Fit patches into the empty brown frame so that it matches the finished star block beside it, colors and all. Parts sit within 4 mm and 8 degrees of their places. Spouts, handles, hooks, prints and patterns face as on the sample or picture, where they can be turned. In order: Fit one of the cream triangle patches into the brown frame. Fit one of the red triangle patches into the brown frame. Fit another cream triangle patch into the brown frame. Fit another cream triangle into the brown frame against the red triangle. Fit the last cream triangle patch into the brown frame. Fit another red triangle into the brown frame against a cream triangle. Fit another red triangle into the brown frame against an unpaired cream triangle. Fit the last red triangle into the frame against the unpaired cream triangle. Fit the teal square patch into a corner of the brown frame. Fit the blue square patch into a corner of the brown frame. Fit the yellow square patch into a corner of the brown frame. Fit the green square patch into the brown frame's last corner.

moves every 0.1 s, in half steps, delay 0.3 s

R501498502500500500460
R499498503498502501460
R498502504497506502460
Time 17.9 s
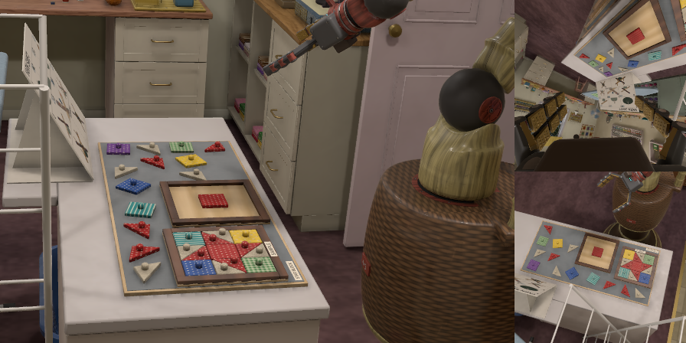C523 R525615669441560554448523417132e651527670

R492506503492512503500
R486510504486518504500
R479512505483524507460
R477516506481528508460
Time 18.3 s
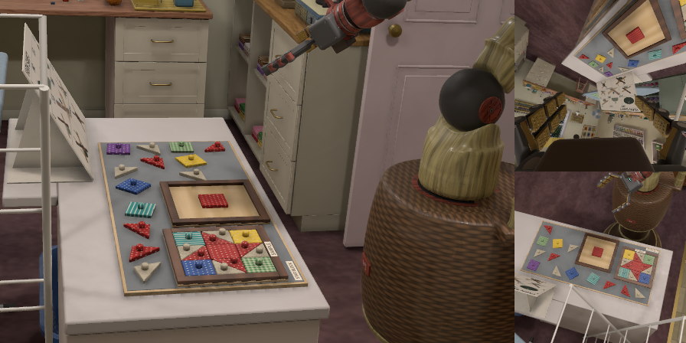C523 R525615669441560554447522418132e650526670

R475518505478532507460
R473518506477532508460
R474518508477532508460
R475518510478532510460
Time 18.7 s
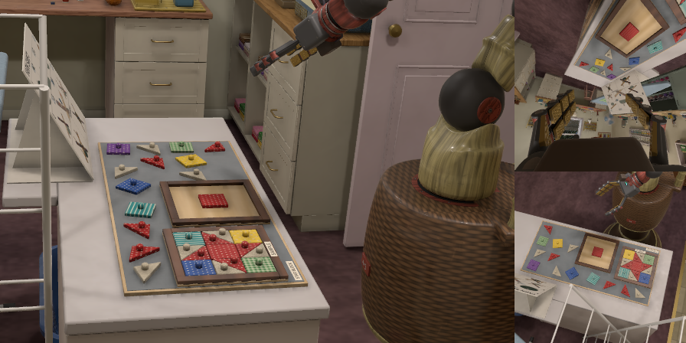C523 R520619670449565556432509427099e642525665

R474516508478532510460
R474518508478532510460
R474518508477532508500
R473518511477532508500
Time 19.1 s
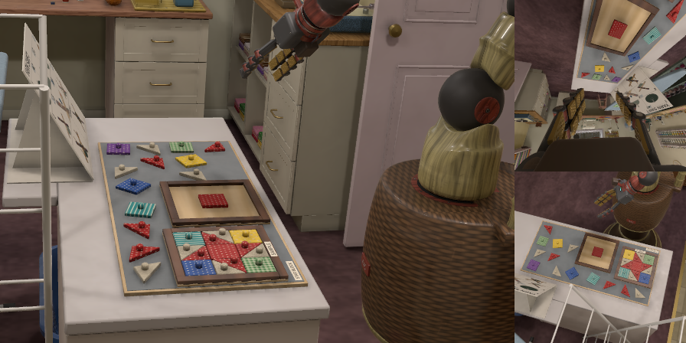C523 R514623671458571556417494445062e631523660

R473516511478532510500
R473516511478532510500
R475516510478532510500
R475518512477532508500
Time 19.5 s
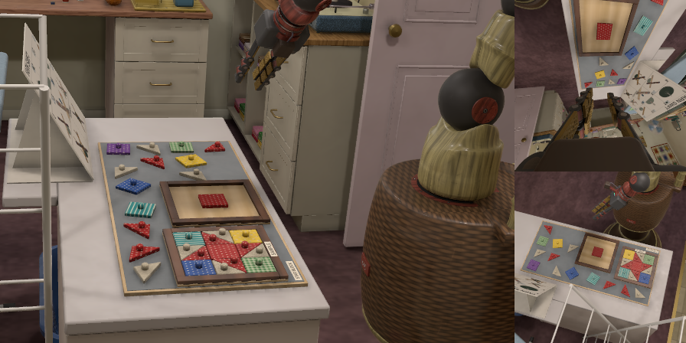C523 R508627673466578553407481467027e622523657

R475518512477532508500
R475516512478532510500
R475516512478532510500
R476518511478532510500
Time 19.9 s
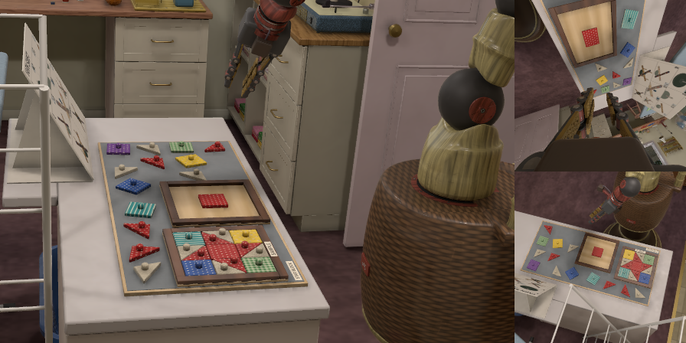C523 R502631674472584547404473493027e613523655

R475518512477532508500
R475518512477532508500
R473516513478532510500
R476518514478532510500
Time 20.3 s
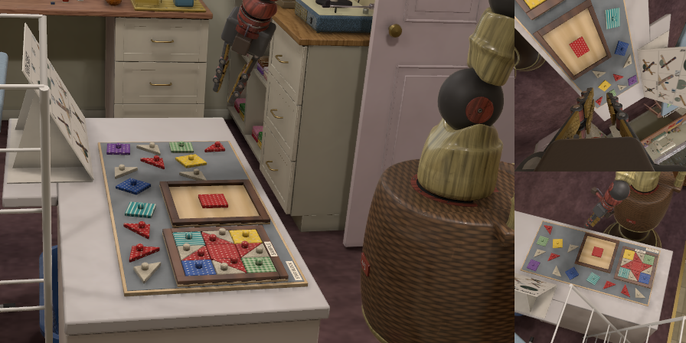C523 R497635676477589539408467520027e605524655

R477518513478532510500
R477518513477532508500
R477516513477532508500
R477518516478532510500
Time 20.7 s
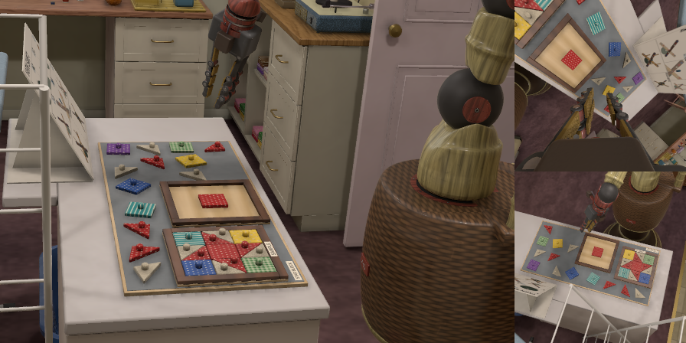C523 R491640679479593529417467545027e598525657

R477518513478532510500
R478518515477532508500
R478518515477532508500
R478518515478532510500
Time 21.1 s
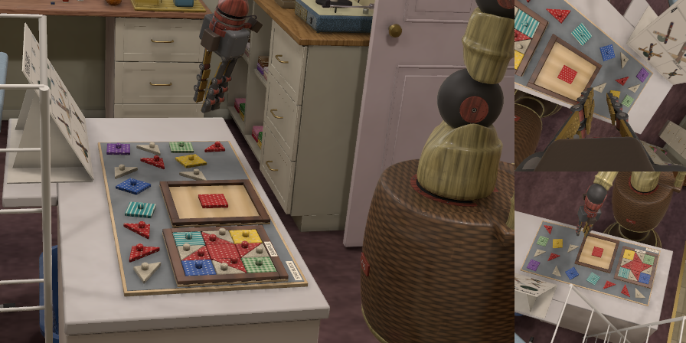C523 R486644682479596519432472568027e592526659

R480520513478532510500
R480520513478532510500
R480518513478532507500
R480518513480532509500
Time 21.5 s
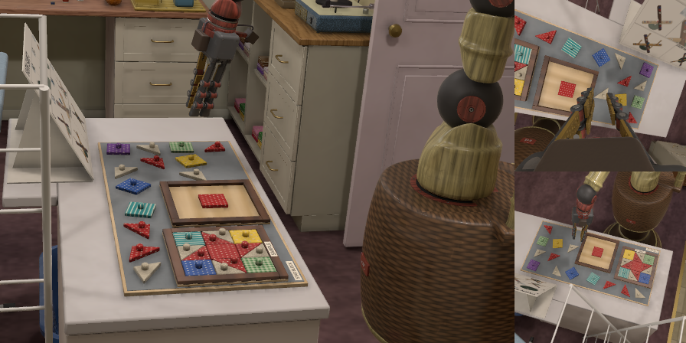C523 R481648684476597508451481585027e587528662

R481516511480530509500
R487514509483524507500
R492508506487518506500
R496506505493512504500
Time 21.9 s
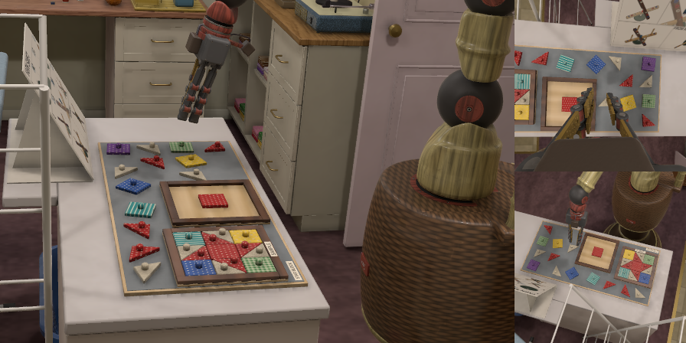C523 R476653687471596499472492596027e583531666

R498502501497506502500
hold
R502498499
hold
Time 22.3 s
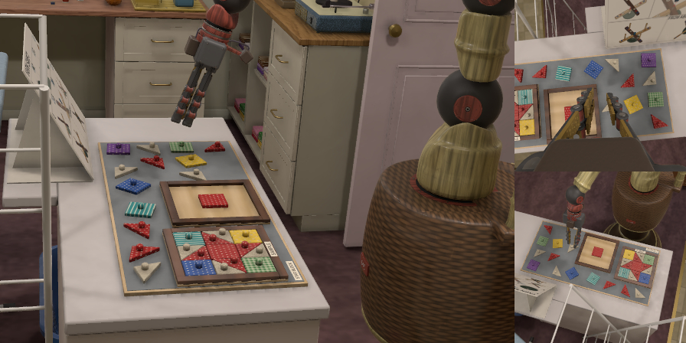C523 R474655689468594495484500599027e581532668

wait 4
R503494498
hold
R504494499
hold
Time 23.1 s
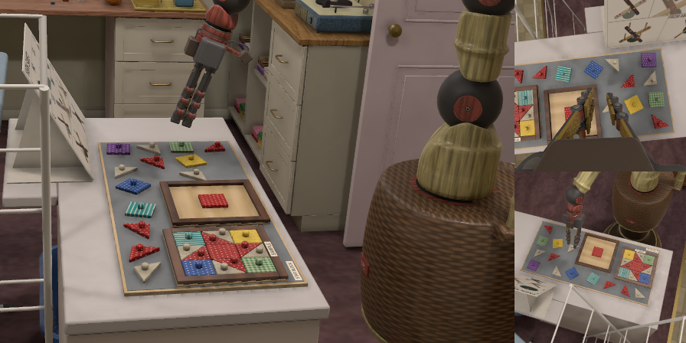C523 R474655688468594495484500599027e580532668

hold
hold
hold
hold
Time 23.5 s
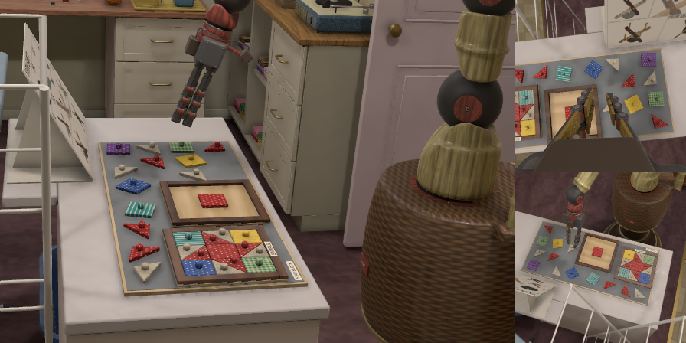C523 R474655688468594495484500599027e581532668

hold
R502500499
R502514499e496522501
R502532499e496542501
R504548499e496556501
R502548499e496554501
R502548499e494552502
R502538499e496548501
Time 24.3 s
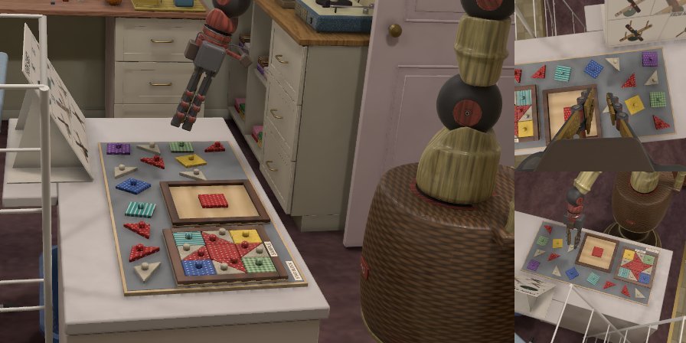C523 R474657688468594495484500599027e580536668

R503522501e497532499
hold
hold
hold
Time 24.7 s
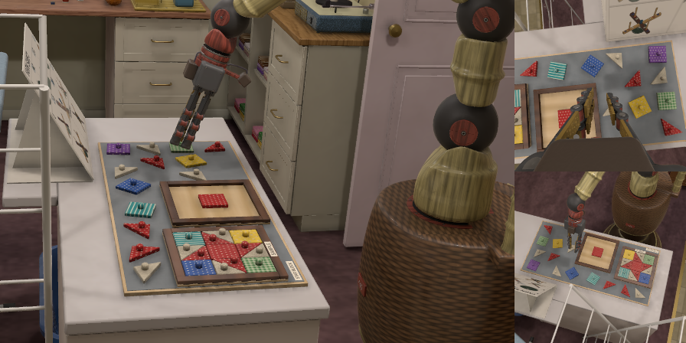C523 R474669688468595495484500599027e581546668

hold
hold
R489500502
R476502507
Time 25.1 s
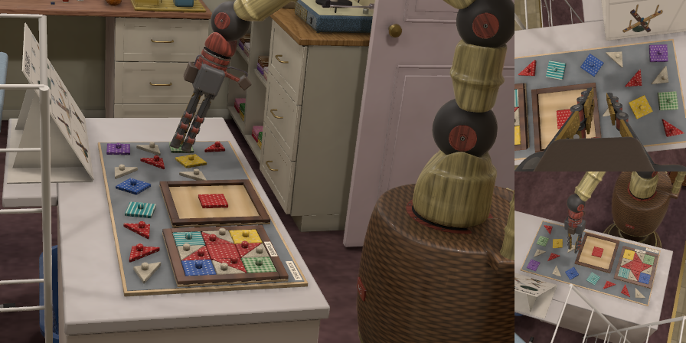C523 R474670688468594495484500599027e581547668

R456508513
R441510516
R427516520498498501500
R419516523
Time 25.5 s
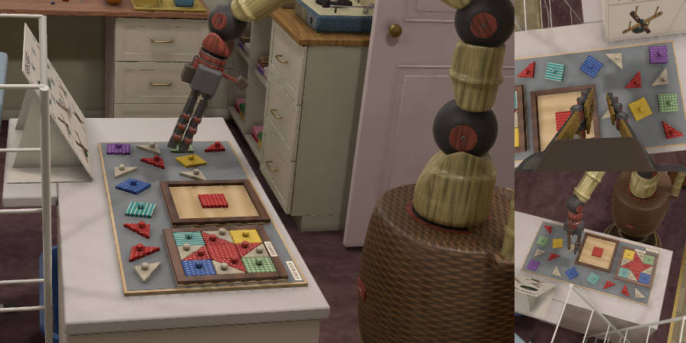C523 R472670689468595495484500599027e579548669

R416518525501498502500
R422518524
R435518517
R451514514
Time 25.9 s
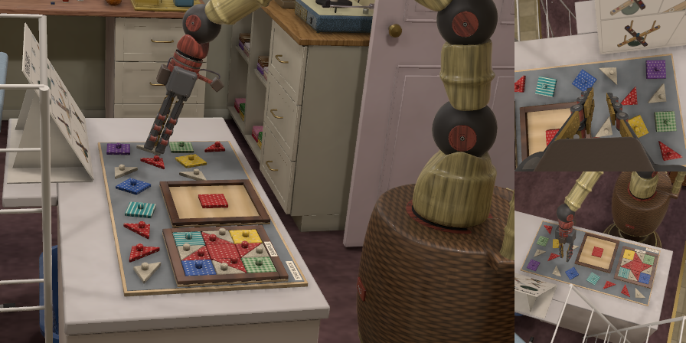C523 R457674693468595494483501599027e566555672

R470510508
R485508503
R496508501499498503500
R500510500
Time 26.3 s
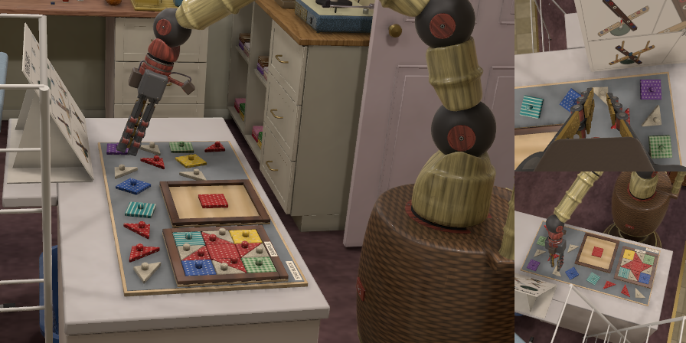C523 R443678697468595494482500598027e554563676

R502512499501500502500
R502508499
R502504496
hold
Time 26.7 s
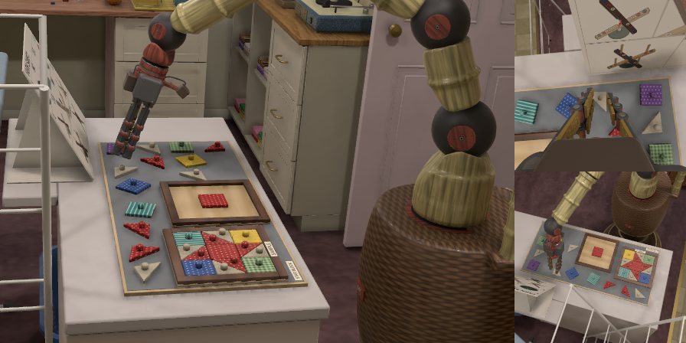C523 R441681698468594494481500598027e552565677

R503498498
hold
hold
hold
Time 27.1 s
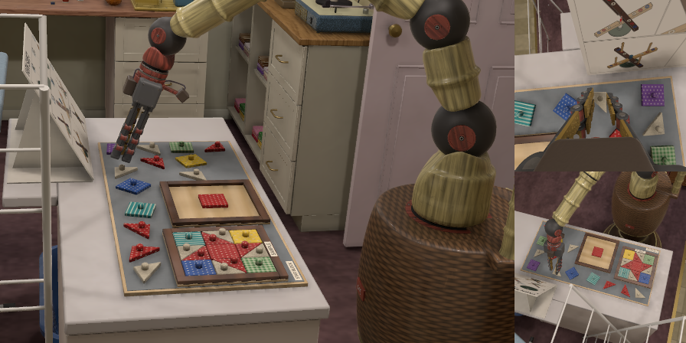C523 R441682698467594494482500598027e551565677

hold
R502506499500502500500
R502514499
R502522499500502500500
R501518497500502500482
R501514497
R502508499
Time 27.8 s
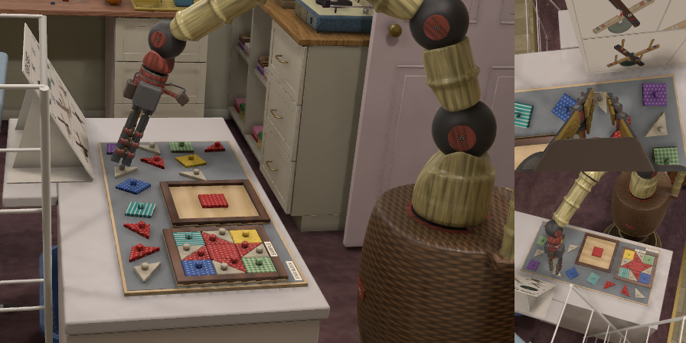C523 R441685698467594494483500599027e551566677

hold
hold
hold
hold
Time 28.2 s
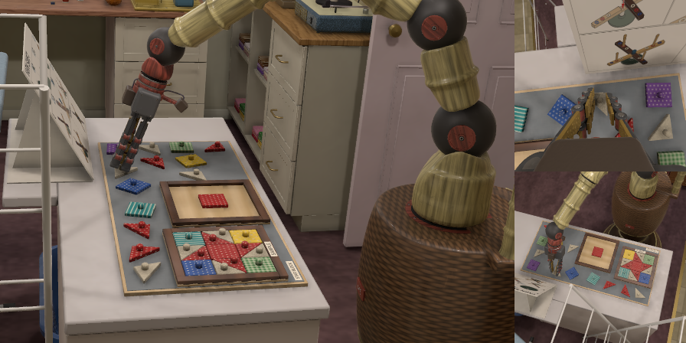C523 R440688698467594495484500599021e549568677

R502480496
R506462494
R521446481
R540444463
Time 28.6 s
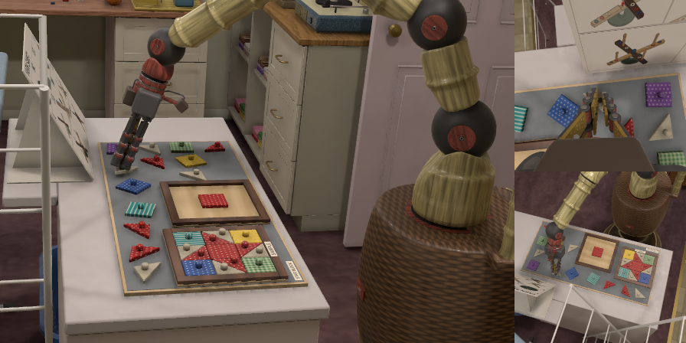C523 R440688698467594495484500599008e549568677

R562452441500498500500
R576464430
R585478421500496500500
R586486420
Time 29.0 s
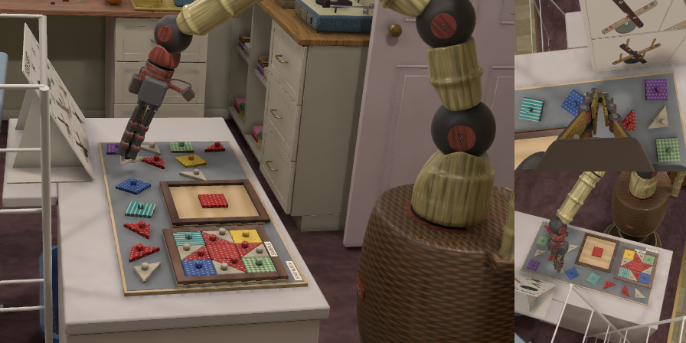C523 R445679693467594495484500599008e555562674

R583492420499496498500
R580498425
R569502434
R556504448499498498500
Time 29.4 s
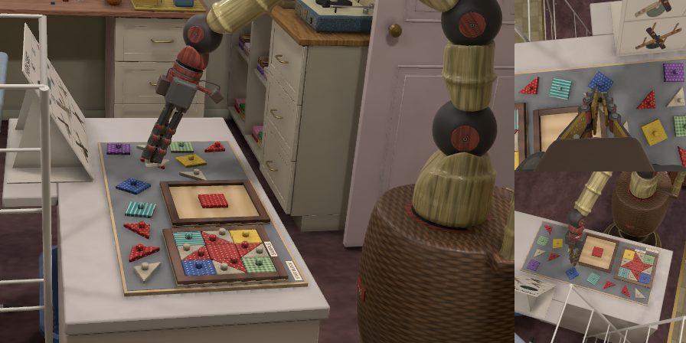C523 R462675678466594494482499598008e569553667

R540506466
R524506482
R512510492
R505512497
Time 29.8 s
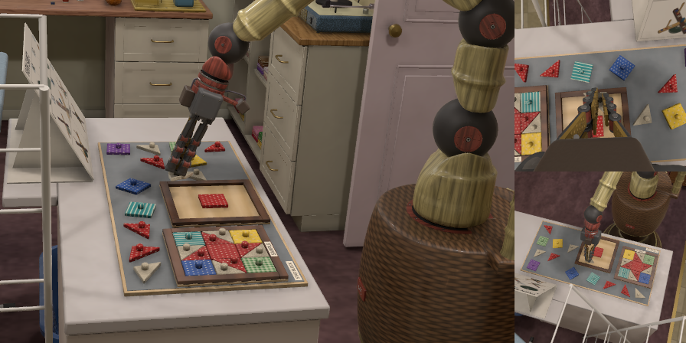C523 R474676666467594494481499598008e580548661

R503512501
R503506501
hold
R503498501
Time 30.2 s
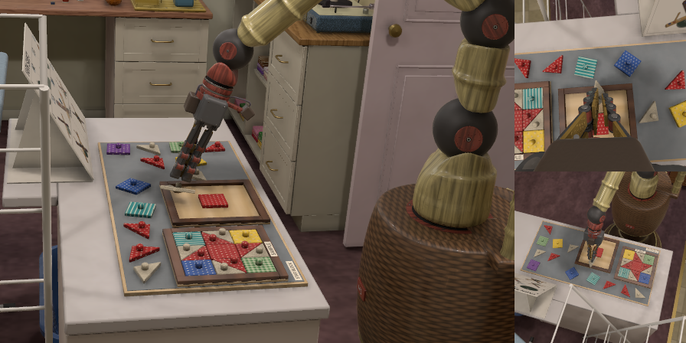C523 R477678663467594493480500598007e581548660

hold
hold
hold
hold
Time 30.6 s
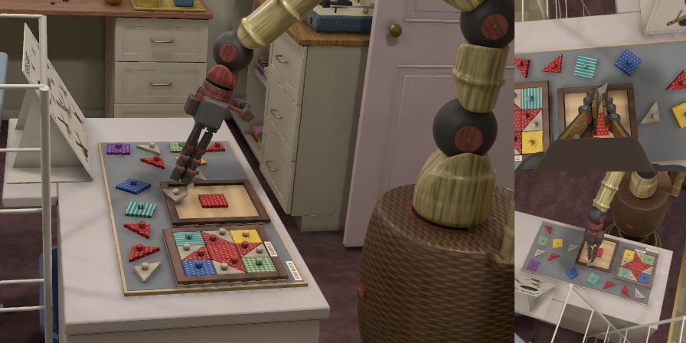C523 R477679663467594493480500598007e580548660

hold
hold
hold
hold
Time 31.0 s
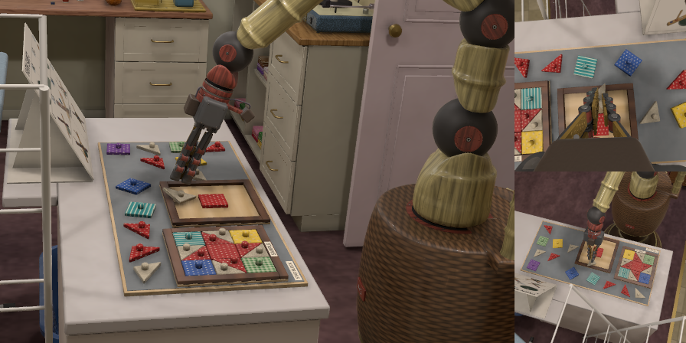C523 R477679663467594493480500598007e580548660

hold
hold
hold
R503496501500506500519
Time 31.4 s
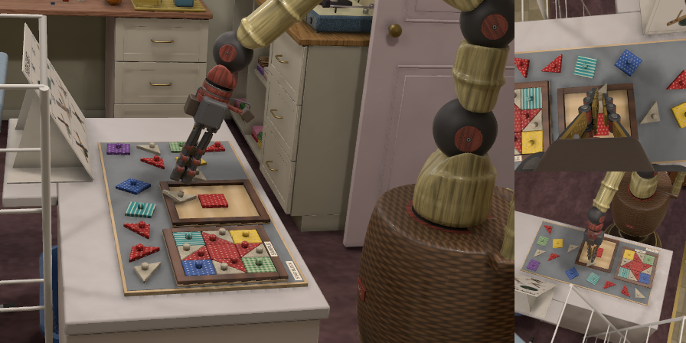C523 R477679663467594493480500598007e580548660

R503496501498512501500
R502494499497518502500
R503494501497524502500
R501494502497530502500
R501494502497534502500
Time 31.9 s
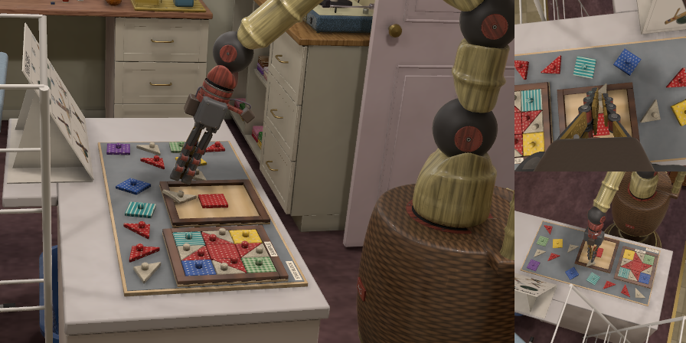C523 R477679663467594494484500599007e581548660

R501494502495536503500
R501494502495536503500
R503494501495536503500
R502492499497536502500
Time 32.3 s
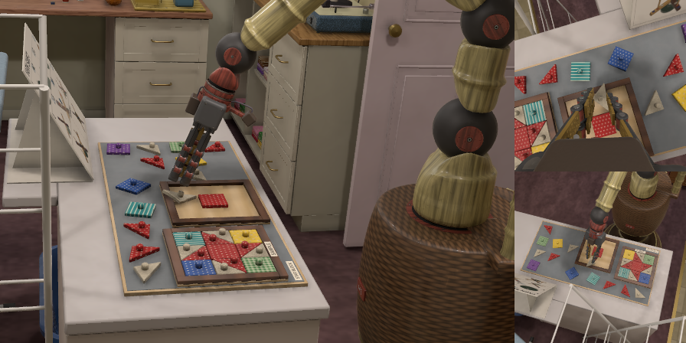C523 R477679663465594498500503600026e582547659

R503494501498538504500
R500494500496538505500
R503494501496536505500
R503494501498534504500
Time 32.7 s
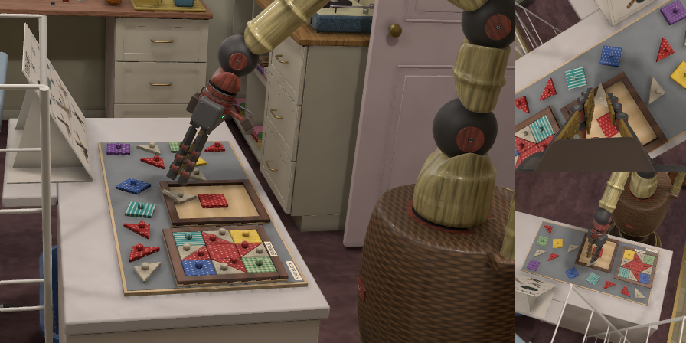C523 R477678663463593504528507596026e583547658

R503496501498528504500
R503496501498524504500
R503496501498516501500
R501498502500510500500
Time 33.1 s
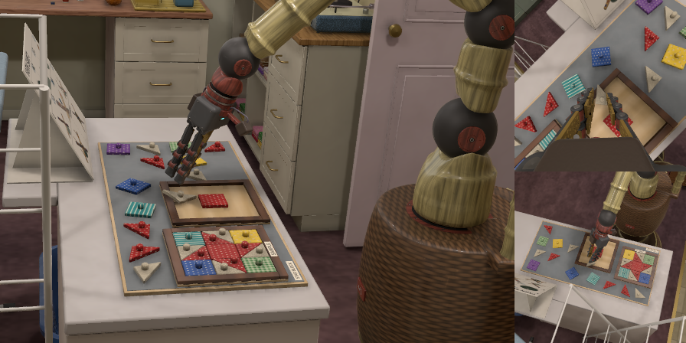C523 R477677663462592512551510585026e584547656

R501504502500504500500
R503512501
R503510501
R504508502
